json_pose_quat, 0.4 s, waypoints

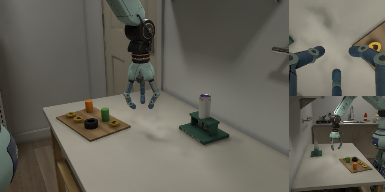R 537 126 101, 2 0 -100, -46 89 -1, 50, tips 0 -33 146, 28 16 146, -29 16 146. Base. Camera 64 -688 454, 48 81 -33, 86 -51 -1
{"arm": {"position": [0.537, 0.126, 0.101], "rotation": [0.010, -0.236, 0.972, -0.003], "gripper": 0.050, "thumb": [0.000, -0.033, 0.146], "index": [0.028, 0.016, 0.146], "middle": [-0.029, 0.016, 0.146]}, "base": [0.000, 0.000, 0.000]}

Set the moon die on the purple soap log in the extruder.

{"arm": {"position": [0.459, 0.193, 0.042], "rotation": [0.004, -0.236, 0.972, 0.002]}}
